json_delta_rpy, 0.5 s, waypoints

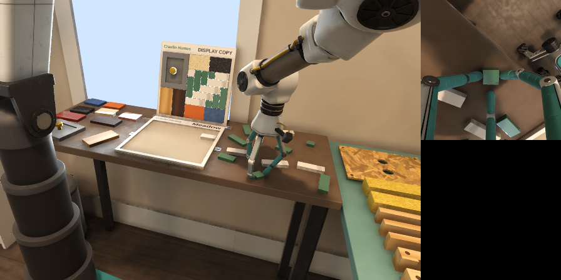R 358 -440 13, 6 7 -100, -28 96 5, 35, tips 0 -23 200, 21 12 200, -20 12 200. Base. Camera -345 -524 477, 84 28 -47, 34 -94 5

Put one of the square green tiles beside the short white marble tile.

{"arm": {"position": {"x": -0.1, "y": 1.4, "z": 10.8}, "rotation": {"roll": 0.1, "pitch": 0.0, "yaw": 0.3}, "grip": 0.06, "thumb": {"thumb_x": 0.0, "thumb_y": 7.7, "thumb_z": -1.8}, "index": {"index_x": -8.3, "index_y": -5.5, "index_z": -1.5}, "middle": {"middle_x": 8.5, "middle_y": -5.0, "middle_z": -2.0}}}
